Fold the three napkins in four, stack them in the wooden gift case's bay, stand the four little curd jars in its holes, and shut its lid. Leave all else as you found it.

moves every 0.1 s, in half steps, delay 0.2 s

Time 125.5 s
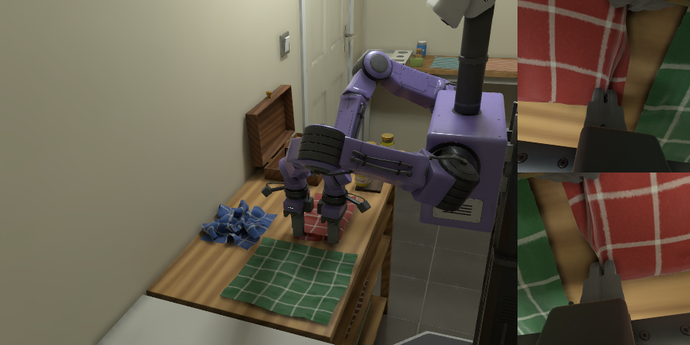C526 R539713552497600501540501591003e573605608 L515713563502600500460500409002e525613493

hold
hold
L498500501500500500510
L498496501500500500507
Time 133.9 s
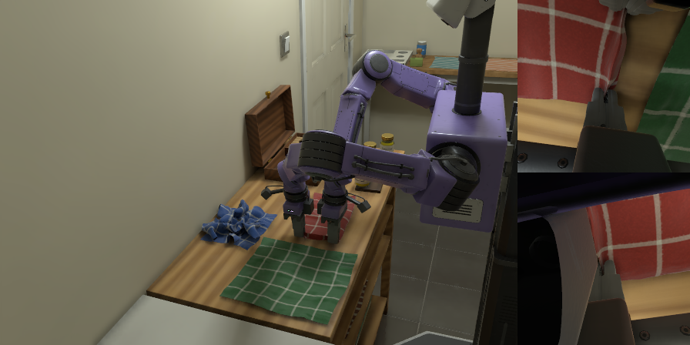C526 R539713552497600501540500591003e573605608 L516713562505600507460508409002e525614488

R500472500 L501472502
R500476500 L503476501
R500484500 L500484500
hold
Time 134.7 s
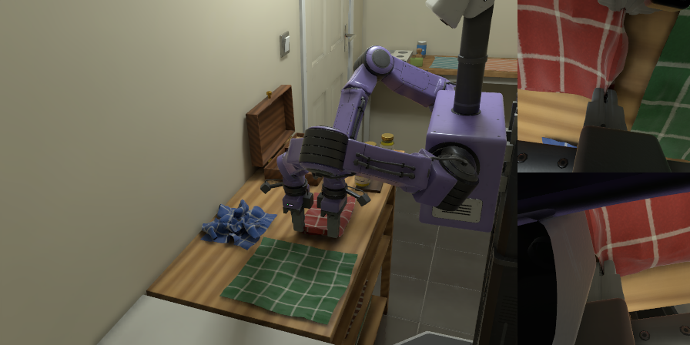C526 R539708552498600501540500591003e575602609 L516708563505600507460508409002e526611487

hold
hold
hold
hold
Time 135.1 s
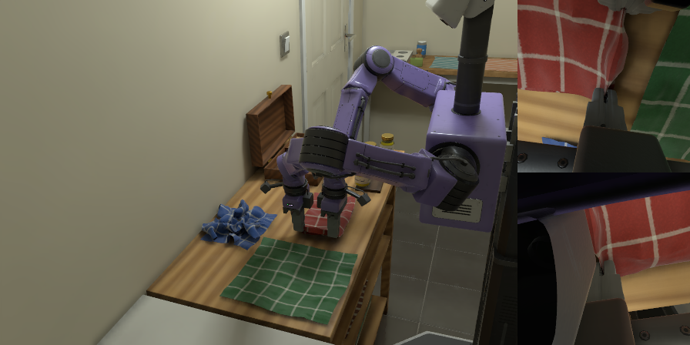C526 R539708552498600501540500591003e575602609 L516708563505600507460508409002e526611487

hold
hold
Le497510495
L501500502e490532483
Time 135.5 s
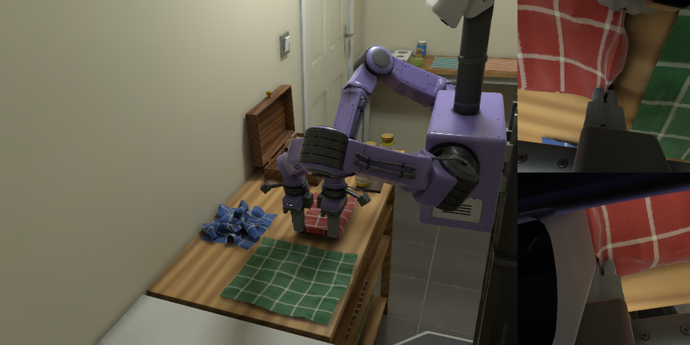C526 R539708552498600501540500591003e575602609 L516708563505600507460508409002e526611487

Le485556469
Le484572463
Le486582462
Le490584465
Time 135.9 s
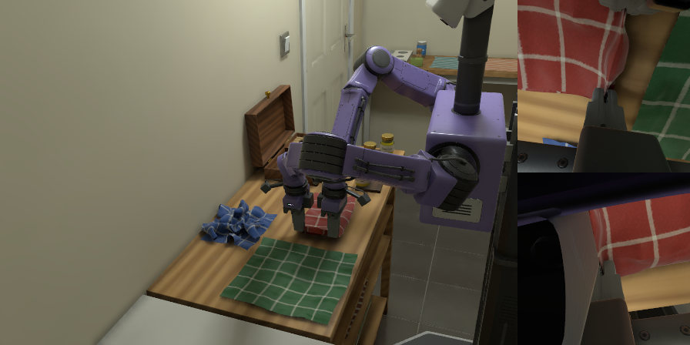C526 R539708552498600501540500591003e575602609 L516708563505600507459508409002e525615485

R501498502 L499498498e493580467
R503490505 L499490503e496554484
R505478509 L502480508498500501500e497524499
R509464516503500501500 L507464517
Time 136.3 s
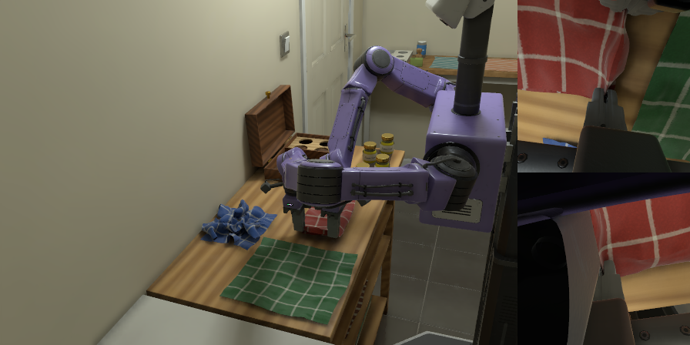C526 R539708552498600501540500591003e575602609 L516708563505600507459508409002e523630479

R510450522504500500500 L511450524
R514438529506500499500e525464529 L512438530497500499500
R516430532 L514430533497500499500
R517424534505500497500 L513426536496500500500
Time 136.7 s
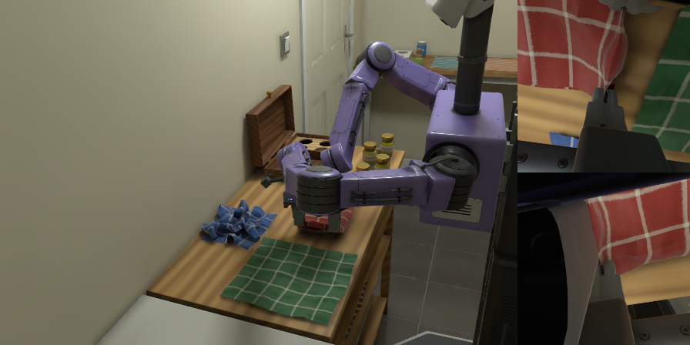C526 R540702555497600502540499592003e578597612 L517702565505600506459508409002e523628481

R516424537503498498500 L513422536496498500500
R517422539503496498500 L513422536497496499500e505460534
R515424540504494500500 L513422536497494499500e507462533
R515424540504494500500 L512424534499494498500
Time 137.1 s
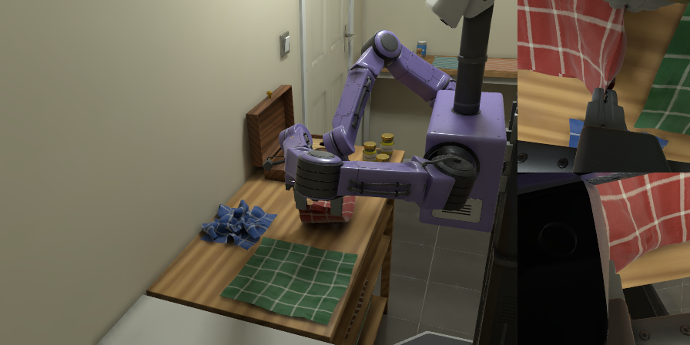C526 R543690560498600504540497592003e584590618 L519691571505600504460506409002e523621487

R516424541503492501500e542470547 L512424534499492498500
R514424542502492499500e543474549 L512424534499492498500
R515426544502490499500e544478551 L510424535499490498500
R514426545502488499500e545480548 L510426535500488500500
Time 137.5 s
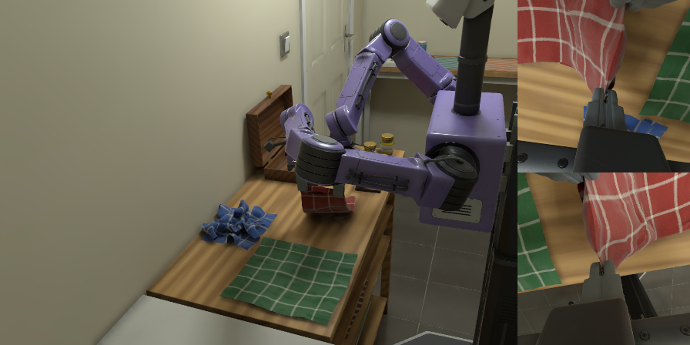C526 R545678566497600506537495593003e591585626 L521679576506600503463505407002e525615491

R514428545503486501500e547482547 L510426535500486500500
R513428548503484501500 L509428534500484500500
R510430551503482501500 L510430535502482499500
R509432557503478501500 L509434536502478499500
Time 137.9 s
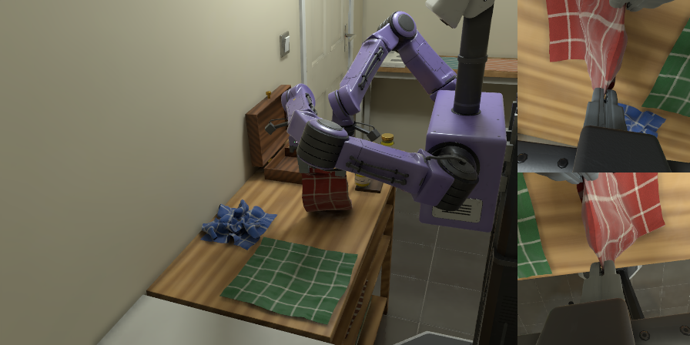C526 R547667573497600506531495595003e598582633 L522667582506600504470505405002e527608497

R508436560503474501500 L507436537503474498500
R504440562505468502500e541506553 L506440536504470500500
R504444564505466502500 L503444535504466500500
R500448566505462502500 L505448534504464500500
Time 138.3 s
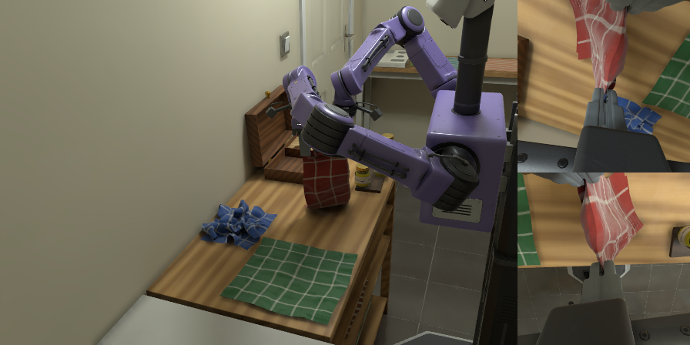C526 R549656582495600507519494598003e606582641 L524656587506600505481506402002e531602501

R500452566507462501500 L502454533504462500500
R497458565507462501500 L504458532506462499500e517478518
R496464564508462502500 L503462530507460501500e516480516
R495468562506462503500 L501466527507460501500
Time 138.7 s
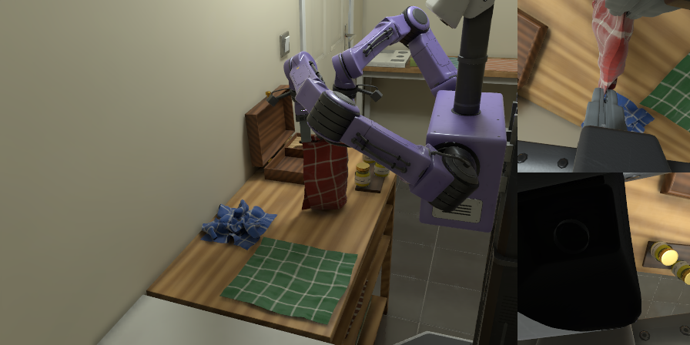C526 R549649591493599508501492600003e610583647 L524649592505600508498508400002e533599504

R494470560506460503500 L501470527507460501500
R493472561506460503500e521528541 L499472528507462501500
R491474562508460502500e518530540 L500476530507462501500
R490478560508462502500 L500476530507462501500
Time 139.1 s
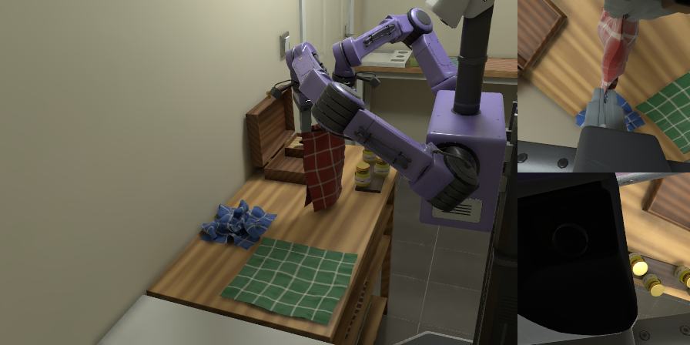C526 R548643602489599510478488597003e616587655 L525643597502599513522512403002e537594507

R488480561508462502500 L501480531507462501500
R486480561506462503500 L500480532508462502500
R486482561506462503500 L501482534508462502500
R484484562507462505500 L501484534508462502500
